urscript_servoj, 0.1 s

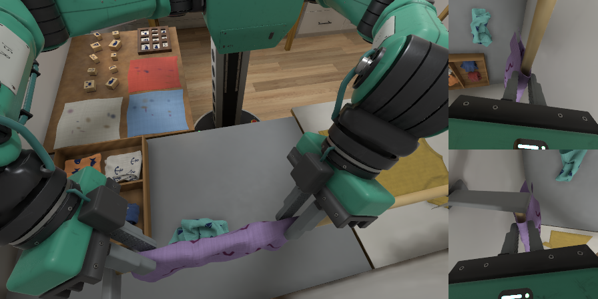R joints 108 46 -96 60 -64 77 -80, 779 -369 416, 32 41 -85, -94 0 -34, 17. L joints 101 -9 -80 37 -85 73 -48, 785 -168 412, 29 -42 -86, 95 0 32, 18. Torso joints 651. Base. Camera 826 -283 719, -50 15 -85, 24 97 3
servoj([1.8818, 0.7976, -1.6727, 1.0460, -1.1088, 1.3457, -1.3958]) # right
rq_move(215) # right
servoj([1.7642, -0.1495, -1.4047, 0.6486, -1.4844, 1.2667, -0.8316]) # left
rq_move(213) # left
set_torso([0.651])
set_base([0.000, 0.000, 0.0000])

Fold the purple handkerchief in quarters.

servoj([1.8862, 0.7968, -1.6708, 1.0443, -1.1074, 1.3531, -1.3934]) # right
rq_move(225) # right
servoj([1.7685, -0.1446, -1.4030, 0.6565, -1.4835, 1.2680, -0.8247]) # left
rq_move(221) # left
set_base([0.000, 0.000, -0.0001])
